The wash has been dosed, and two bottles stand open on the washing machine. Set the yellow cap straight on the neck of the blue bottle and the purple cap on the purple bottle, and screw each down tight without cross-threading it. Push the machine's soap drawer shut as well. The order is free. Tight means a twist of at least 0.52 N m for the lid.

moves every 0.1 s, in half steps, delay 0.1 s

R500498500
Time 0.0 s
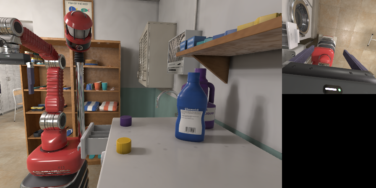C508 R360528421500600500401500490128

R500498500500500500460
R507504501497494499460
R519514501493488499460
R533526503490478498460
R544534502487472498460
R550538501484468495460
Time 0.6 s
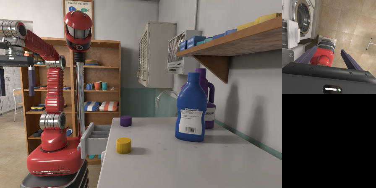C508 R365532421501600495402500478098

R551540502483466493460
R550538505483466493460
R552538504485466492460
R552538504485468490464
R551538502485468490500
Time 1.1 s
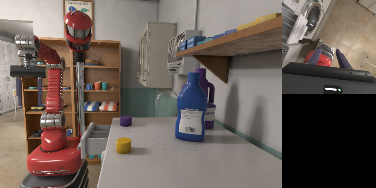C508 R378542422509598483412499452057

R550534505487466489500
R550534505487466489500
R548534506486468487500
R548534506488468486500
R547532507490466485500
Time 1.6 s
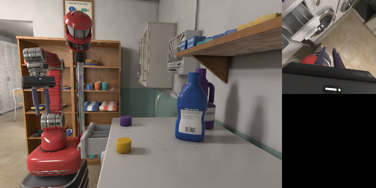C508 R391552423524594476430500428030

R546532505490466485500
R544530506490468485500
R544530506492468486500
R543528509494466485500
R543528509493466483500
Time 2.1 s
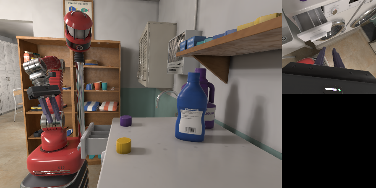C508 R403561425543588478455500411030

R541528510495466482500
R541526510495468482500
R541526510496468484500
R544526511498466483500
R549528510500468484500
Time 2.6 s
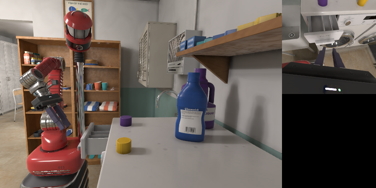C508 R414569427560579490484500401030

R552528513500470484500
R557528513500476487500
R562528510500484491500
R566518510500490496500
R566506508
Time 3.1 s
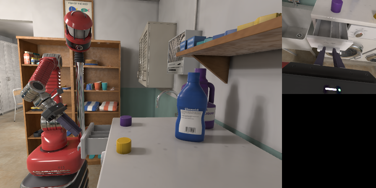C508 R429577430570572506508500400030

R565498506
R565496506
R565496506
R563496507
R563496507
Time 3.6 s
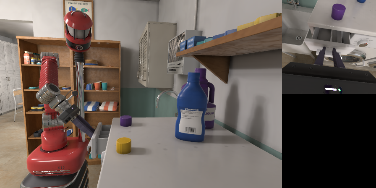C508 R448578432570571507510500401030

R563498507
R546498505
hold
R503496501
hold
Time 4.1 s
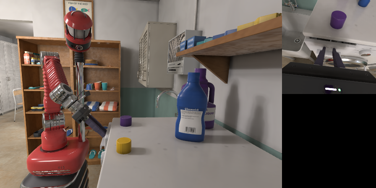C508 R459579433570571507510500401030

hold
hold
hold
R500496500
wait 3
R503498501
R507498501
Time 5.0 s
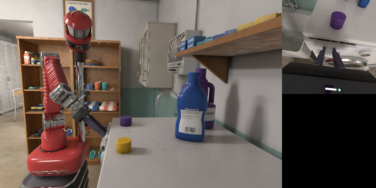C508 R459578433570571507510500401030

R510498502
R513498502
R513498502
R513498502
R512498501
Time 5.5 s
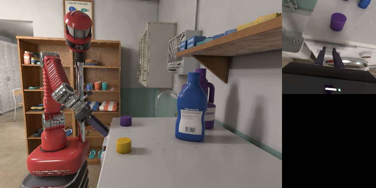C508 R462578433570571507510500401030

R512498501
R512498501
R513498502
R500498500
hold
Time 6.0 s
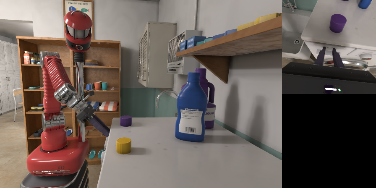C508 R464578433570571507510500401030

hold
hold
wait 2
R484484500499500498540
R469466496501498497540
R466448491501490493540
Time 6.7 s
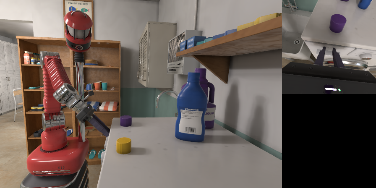C508 R462577433570571507510500401030

R476440485502480490540
R501448486502474487540
R526462486506470486540
R538468487505470484536
R542468485507470483500
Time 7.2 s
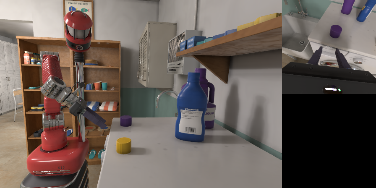C508 R460565430574564521528500404062

R540466486507470483500
R537466480508472485500
R530466484507474487500
R525472487508478489500
R519478490506484490500
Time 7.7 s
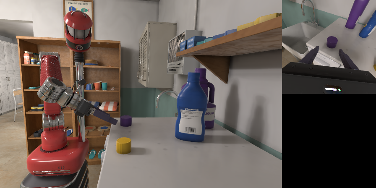C508 R470556426573552544552500415089

R513484491503488494500
R507490496503494496500
hold
hold
hold
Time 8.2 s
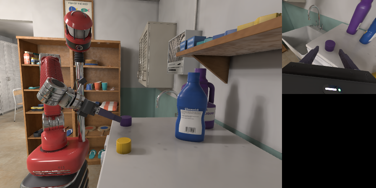C508 R473553424571547553560500420089

R513504507
R525512516
R535518524
R539518527
R542518528
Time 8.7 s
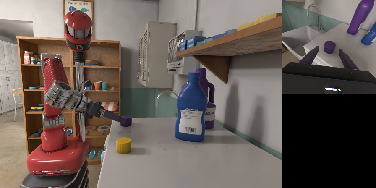C508 R478556428571547553560500420089

R541516530
R536512526
R529506521
R521502514
R515500510
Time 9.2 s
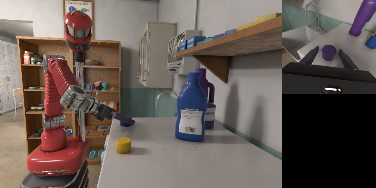C508 R488560434571547553560500420089

hold
R502498504
hold
R500498500500500500460
R500498500500500500460
R500498500500500500460
hold
R500496500500500500460
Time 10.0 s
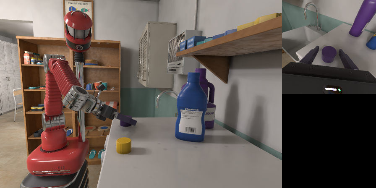C508 R489560435571547553560500420087

R498498501500500500460
R498498501500500500460
R501498502500500500460
R501498502500500500490
R500498500500500500490
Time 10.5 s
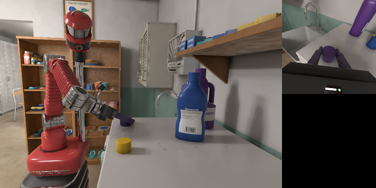C508 R489560435571547553560500420057

R500498500500500500490
R500498500
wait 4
R499482494500504500500
R500468484500508500500
R503466462498520501500
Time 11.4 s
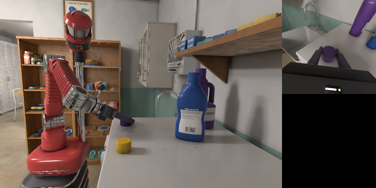C508 R489558434572547552558501419057

R505474441500530500500
R504482430499534498500
R504492426499536498500
R504496426500536500500
R502498427500536500500
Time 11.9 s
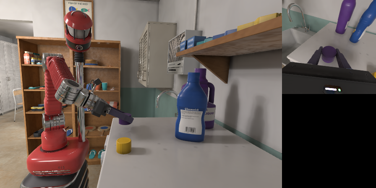C508 R490554420582547533537500407057

R502502427498538501500
R501506429498536501500
R500514441498530501500
R500522453500524500500
R501526472500516500500
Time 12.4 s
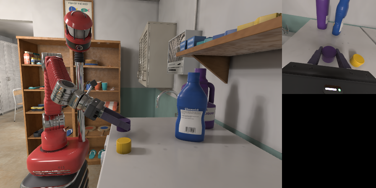C508 R490556400588547505505500400057

R500524487500508500531
R501512497
hold
hold
hold
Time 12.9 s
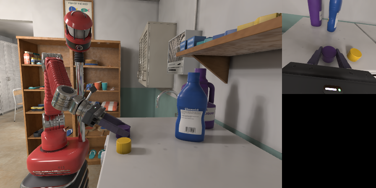C508 R490560397588547500500501400062

hold
hold
hold
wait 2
R491476500500500500504
R489452501499500498500
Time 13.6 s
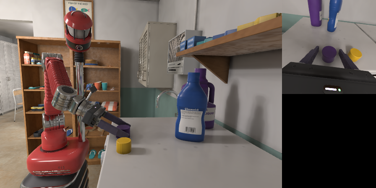C508 R490560397588547500500501400088

R510430502
R538420503500502496500
R563422507499502494500
R578430511499502494500
R584438517501502493500
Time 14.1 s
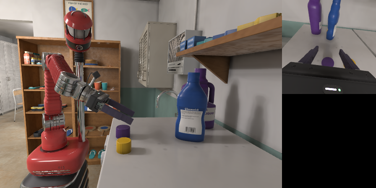C508 R496544398590544499499500400092

R581438525500502491500
R574438538499502489500
R567434548500502487500
R560432557500502487500
R555432561499502485500
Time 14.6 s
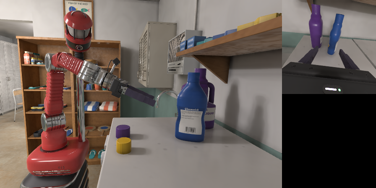C508 R517528406593537497497500400092

R558432562500502482500
R562432558500502482500
R561432556499502485500
R557434556499502485500
R551440550500502487500
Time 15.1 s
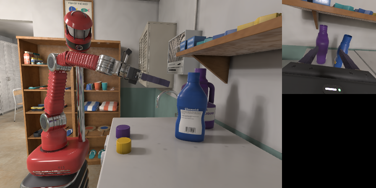C508 R533510421597525495495500400092

R544450540500500491500
R538466525
R533480512498500496500
R521492505
hold
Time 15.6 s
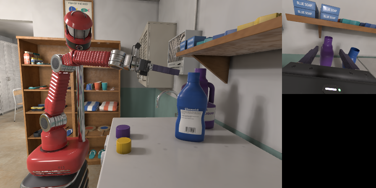C508 R544500430598518494494500400092

R500496500
hold
R503498501
R519496501
R538496503
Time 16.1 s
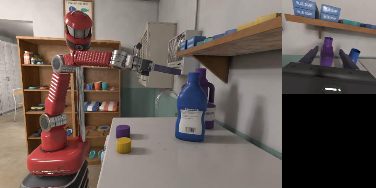C508 R546499430598517494494500400092

R555498500
R562494501
R566496501
R564494502
R566496501502500499500
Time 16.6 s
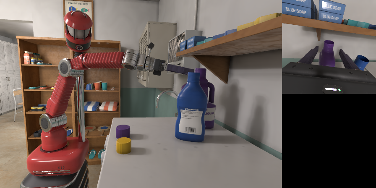C508 R561499430598518494494500400092

R564496500
R556498499
R544496502
R532498501
R522498499
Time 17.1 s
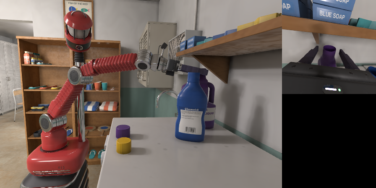C508 R575499430598518495494500400092

R511498499
hold
hold
R500496500500500500460
R500496500500500500460
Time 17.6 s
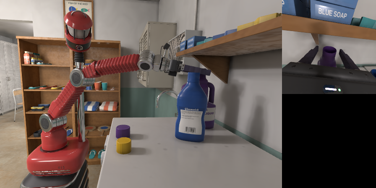C508 R577499430598517495494500400092

R500498500500500500460
hold
hold
R501496502500500500460
R501496502500500500460
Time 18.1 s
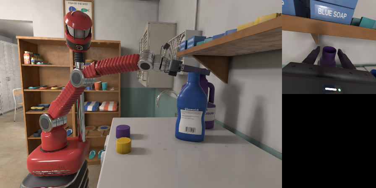C508 R577499430598517495494500400073

R500498500500500500460
R500498500500500500460
R499498503500500500460
R499498503500500500490
R499498503500500500490
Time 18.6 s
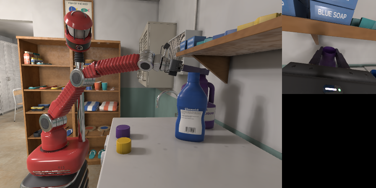C508 R578499430598517494494500400051

R499498503500500500490
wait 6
R500490500
R498482501
R492476502
R482472505
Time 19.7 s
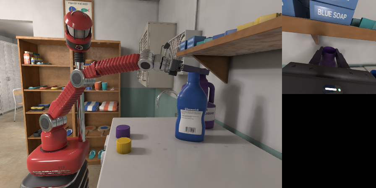C508 R578499430598518494494500400051

R467472506499498498500
R456478507
R445478507499498498500
R435478510500498500500
R424484511500496500500
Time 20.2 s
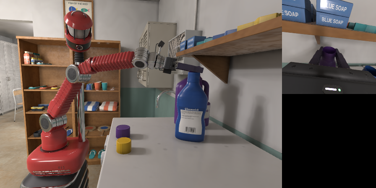C508 R570496431598517496496500400051

R418492512498496501500
R414488509499496498500
R414490509498496501500
R414492509500496500500
R413490508499496498500
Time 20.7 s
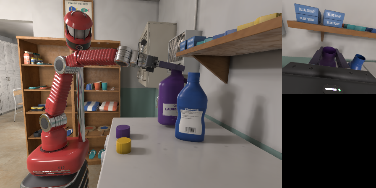C508 R549495434598518499499500400051

R413488508499494498500
R414490505
R416490504499496498500
R415490507500496500500
R414490505500496500500
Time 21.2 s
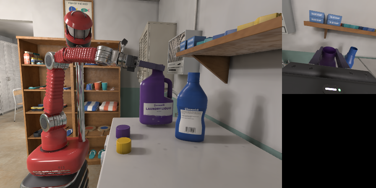C508 R524495435598517503503500400051

R416492504500496500500
R422492503497496499500
R430492505499496498500
R441492504499496498500
R452496503
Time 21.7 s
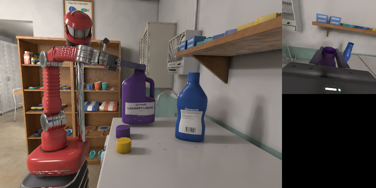C508 R503495436598518506506500400051

R462498502
R474500502499498498500
R487504500
R496506500
R501506502
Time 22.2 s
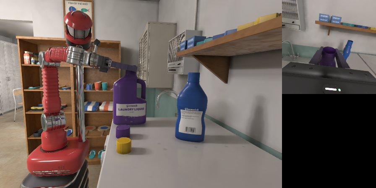C508 R496497436598518508508500400051

R501514502502500499540
R499510503501500502540
R500510500501500502540
R500510500501500502540
R500506500501500502532
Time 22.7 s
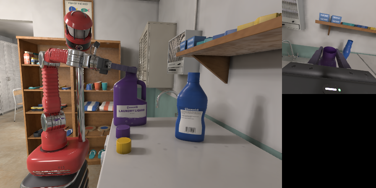C508 R496499436598517507508499400060

hold
hold
hold
hold
hold
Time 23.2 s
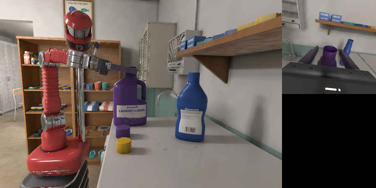C508 R496500436598517507508500400092

R477498499500498500496
R448500496501498502500
R421512492500498504500
R408528490499496507500
R406546484498494510500
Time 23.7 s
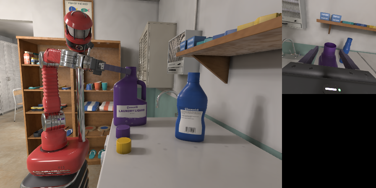C508 R486501436598518508509500400092

R412558479499492512500
R428570466500494513500
R448578453499494514500
R479582439497496515500
R503582428497498515500
